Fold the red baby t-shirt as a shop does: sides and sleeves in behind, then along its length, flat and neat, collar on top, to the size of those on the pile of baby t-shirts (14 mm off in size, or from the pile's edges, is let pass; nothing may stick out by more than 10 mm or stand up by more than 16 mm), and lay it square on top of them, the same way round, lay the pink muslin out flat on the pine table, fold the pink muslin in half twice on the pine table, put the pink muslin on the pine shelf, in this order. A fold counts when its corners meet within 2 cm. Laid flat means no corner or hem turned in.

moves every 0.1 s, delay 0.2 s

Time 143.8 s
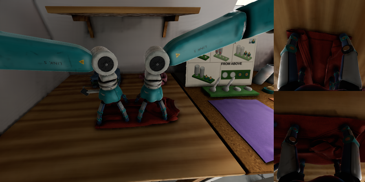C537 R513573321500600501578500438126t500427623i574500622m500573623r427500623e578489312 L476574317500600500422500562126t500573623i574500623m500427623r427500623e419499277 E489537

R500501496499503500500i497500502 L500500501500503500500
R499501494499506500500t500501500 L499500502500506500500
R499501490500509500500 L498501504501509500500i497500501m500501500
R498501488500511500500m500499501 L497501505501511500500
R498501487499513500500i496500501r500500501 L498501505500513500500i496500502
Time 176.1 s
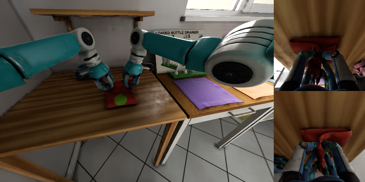C537 R489564351472596497449482416007t500489621i509500621m500510621r490500621e551512298 L465563345527596508419518555006t500510621i510500621m500490621r491500621e430512271 E489537

hold
hold
hold
hold
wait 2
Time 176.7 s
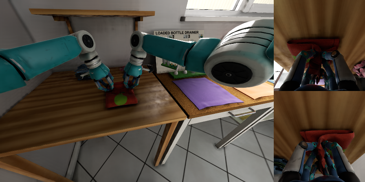C537 R489565352472596497449483416007t500489621i509500621m500510621r490500621e551512298 L465565345527596509419517556006t500510621i510500621m500490621r491500621e430512271 E489537

hold
hold
hold
hold
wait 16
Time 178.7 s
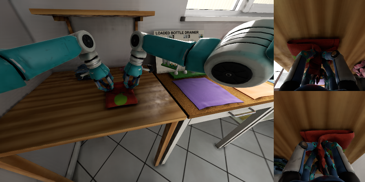C537 R489565352472596497449483416007t500489621i509500621m500510621r490500621e551512298 L465565345527596509419517556006t500510621i510500621m500490621r491500621e430512271 E489537

hold
hold
hold
hold
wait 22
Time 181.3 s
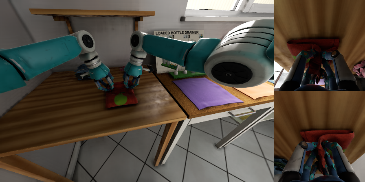C537 R489565352472596497449483416007t500489621i509500621m500510621r490500621e551512298 L465565345527596509419517556006t500510621i510500621m500490621r491500621e430512271 E489537

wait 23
R500501501501500500500 L499501501501500501500
R500503503 L499503503
R500503504502500500500 L499504503502500500500
R500503503 L499503503502500500500
R500503503502500501500 L499503503
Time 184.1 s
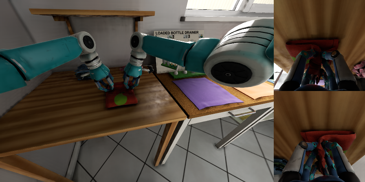C537 R489566353472596498449483416007t500489621i509500621m500510621r490500621e551511298 L464566346526596510419516556006t500510621i510500621m500490621r491500621e431511271 E489537

R499503503 L499503503502500501500
R500502502501500500500 L499501502
L499500500
hold
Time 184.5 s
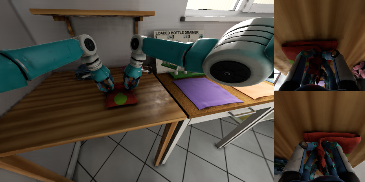C537 R489568354471596500449485415007t500489621i509500621m500510621r490500621e550511298 L464568348526596512419515556006t500510621i510500621m500490621r491500621e432511272 E489537

hold
R501498500501500500500 L500497500
R501497501502500500500t500506497i491500495m500490494r510500495 L499497501502500500500t500496498i491500495m500511494r510500494
R501496502503500501500t500493500i507500500m500506499r494500500 L499496502503500500500t500509501i506500500m500495500r494500500
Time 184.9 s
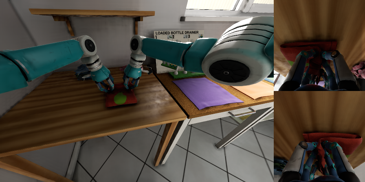C537 R488568355472596501449486415007t500489621i509500621m500510621r490500621e549511298 L464568348525596513418514556006t500510621i510500621m500490621r491500621e432511272 E489537

R500496503504500501500t500493501i509500502m500508501r493500501 L498496502504500501500t500508502i508500502m500493501r492500501
R500496504504500501500t500484502i518500503m500517502r483500502 L498496504505500501500t500517503i517500503m500483502r483500502
R500496505505500501500t500493501i511500502m500510502r491500502 L498496505505500501500t500507502i509500503m500490502r490500502
R500496506505500501500t500489501i513500501m500513501r487500501 L497496505505500501500t500511501i512500501m500487501r487500501
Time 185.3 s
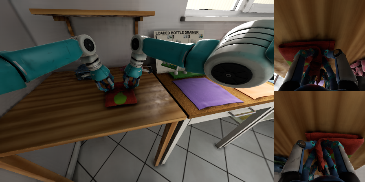C537 R488567356471595505449489415019t500483622i515500621m500515621r485500621e551512298 L463567350524595517418511557019t500517622i515500621m500485622r485500622e431512271 E489537

R500496506505500501500t500497500i505500500m500504500r496500500 L498496505505500501500t500502500i504500500m500496500r496500500
R500496506505500501500t500490500i511500500m500511500r489500500 L498497505505500501500t500510500i511500500m500490500r490500500
R500497505505500501500t500497500i504500500m500504500r496500500 L498496505505500501500t500502500i503500500m500497500r497500500
R500497505505500501500t500490500i511500500m500511500r489500500 L498497505505500501500t500510500i510500500m500490500r490500500
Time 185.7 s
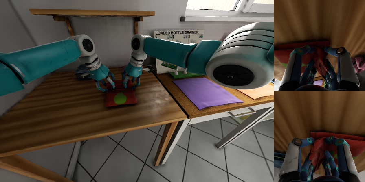C537 R488566359469594512449494414042t500472623i527500623m500527623r473500623e552512298 L462566352523594524418505557041t500527624i527500623m500473623r473500623e430513270 E489537

R499496505504500501500t500489500i512500500m500511500r488500500 L498497505504500501500t500512500i512500500m500488500r488500500
R500497503503500501500m500510500
R500498501i506500500 L500498501501500500500
hold
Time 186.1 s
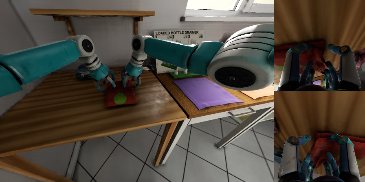C537 R488566362468593518449499414065t500460623i539500623m500539623r461500623e553513298 L461565355522593530418501557064t500540624i538500624m500462624r462500623e429514270 E489537

hold
hold
hold
hold
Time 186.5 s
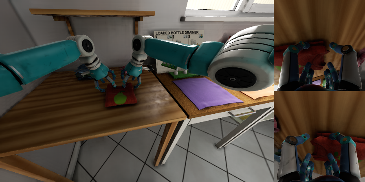C537 R488566362468593519449500414072t500457623i543500623m500543623r457500623e554513298 L461565355522593530418501557072t500543624i542500623m500458623r458500623e429514270 E489537

hold
R500499498
hold
hold
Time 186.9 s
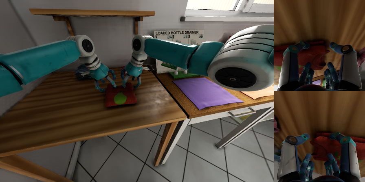C537 R488566362468593519449500414072t500457623i543500623m500543623r457500623e554513298 L461565355522593530418501557072t500543624i542500623m500458623r458500623e429514270 E489537

L500498499
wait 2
R501486496498501497500t500497500i503500500m500503500r498500500 L496488496498500501500t500502500i503500500m500497500r497500500
R500476492497502494500t500496500i504500500m500504500r496500500 L492478493496499502500t500504500i504500500m500496500r496500500
R498478490496507494500t500495500i505500500m500505500r495500500 L488477491495499502500t500505500i505500500m500495500r495500500
R498487488495512495500 L487483489495499502500
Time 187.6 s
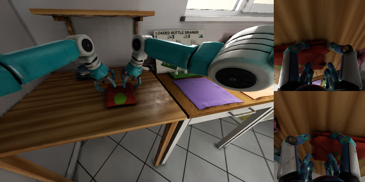C537 R488564361469594518449499414073t500457623i543500623m500543623r457500623e554513298 L461564354521593529418501557073t500544624i543500624m500457623r457500623e428513270 E489537

R497492488495515496500t500496500i504500500m500504500r496500500 L486488488495500502500t500505500i505500500m500495500r495500500
R496494489495516496500t500496500i504500500m500504500r496500500 L487490487496500502500i505500500m500495500r495500500
R495495489495517497500t500496500i504500500m500504500r496500500 L488492487497500501500t500505500i506500500m500494500r494500500
R495495489496518498500t500497500i504500500m500504500r496500500 L488493487497500501500
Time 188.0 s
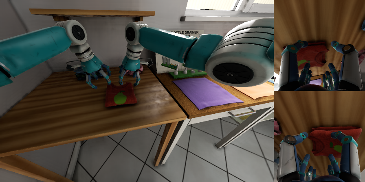C537 R488558357479597515436498423083t500452623i548500623m500548623r452500623e551511298 L455557350518596522417502556083t500549624i548500624m500452624r452500623e423513270 E489537

R495496490496517498500t500497500i504500500m500504500r496500500 L488494487496500502500t500505500i505500500m500495500r495500500
R495497491495517497500t500497500 L489494488496499502500e495504496
R494497492495517497500t500496500i504500500m500504500r496500500 L490495488496499502500t500505500i505500500m500495500r495500500
R494498492496517498500 L491496488497500502500t500503500r497500500
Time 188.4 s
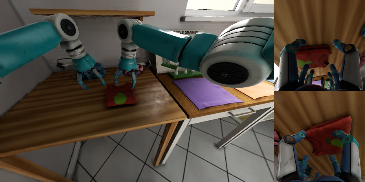C537 R486557353486598513419497442092t500447623i553500623m500552623r447500623e547511297 L450554345516597518417503556095t500554624i554500624m500446624r446500623e419514268 E489537

R494498493496517498500t500496500i504500500m500504500r496500500 L491496488497500502500t500505500i506500500m500494500r494500500
R495498493495517497500 L492497488497500501500t500503499i503500499m500497499r496500499
R495498493496518498500t500497500i504500500m500504500r496500500 L492498488497500501500t500505499i505500499m500495499r495500499
R496499494497518499500t500498500 L493499489r497500500
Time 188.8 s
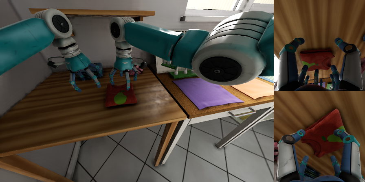C537 R483556349493599509406496465100t500443623i556500623m500556623r444500623e541509296 L446553340513598513417504555105t500559624i559500624m500441624r441500623e417516266 E489537

R497500494498518499500t500497500i503500500m500503500r497500500 L494498489t500504500i504500500m500496500r496500500
R497501495498518499500t500497500i503500500m500503500r497500500 L494499489t500501500i502500500m500498500r498500500
R496502494499518500500 L494500488501500500500t500503500i504500500m500496500r497500500
R496503495499517500500t500498500i503500500m500503500r497500500 L494500488
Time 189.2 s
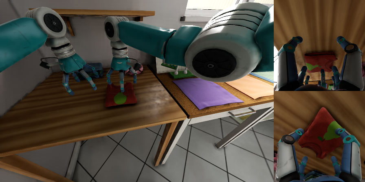C537 R482556347497600505400498491107t500440623i560500624m500560623r440500623e537507295 L443552335512599510417505555115t500564623i564500623m500436623r436500623e414518263 E489537

R497504495498518500500 L494501489t500503500i503500500m500497500r496500500
R497504495498518500500t500498500i502500500m500503500r498500500 L495502489501500501500t500502500i502500500m500498500
R497505496499518500500 L496503489t500503500i503500500m500497500r497500500
R497506496499518500500t500498500i502500500r498500500 L496502489r498500500
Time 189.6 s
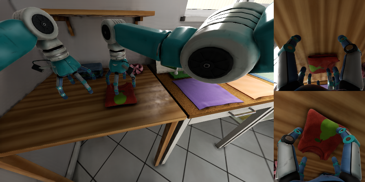C537 R480558345499600503402498518113t500437623i563500624m500563624r437500623e534506294 L440553330512599511417504555122t500568623i568500623m500432623r433500623e410521259 E489537

R497507496499516499500 L496503490t500503500i503500500m500497500r497500500
R498506497499515499500t500499500m500501500 L497503491501500500500
R498504498499512500500t500499500r499500500e498494502 L499502493
R499503498499508500500e500495503 L499500495
